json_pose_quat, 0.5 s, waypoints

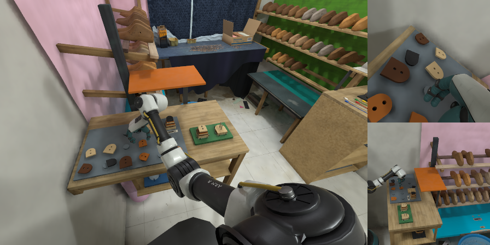R 568 -106 70, 0 0 -100, 36 93 0, 53, tips 15 13 124, 24 81 125, 6 81 125, -10 40 66, -22 39 60. Base. Head -31 44. Camera 63 -46 624, 62 -38 -69, -52 -85 0
{"arm": {"position": [0.568, -0.106, 0.070], "rotation": [0.001, -0.185, -0.983, -0.001], "gripper": 0.053, "thumb": [0.015, 0.013, 0.124], "index": [0.024, 0.081, 0.125], "middle": [0.006, 0.081, 0.125], "ring": [-0.010, 0.040, 0.066], "little": [-0.022, 0.039, 0.060]}, "base": [0.000, 0.000, 0.000], "head": [-0.549, 0.760]}

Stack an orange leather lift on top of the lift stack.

{"arm": {"position": [0.569, -0.107, 0.026], "rotation": [0.000, -0.109, -0.994, -0.001], "index": [0.024, 0.080, 0.125], "little": [-0.021, 0.039, 0.059]}}
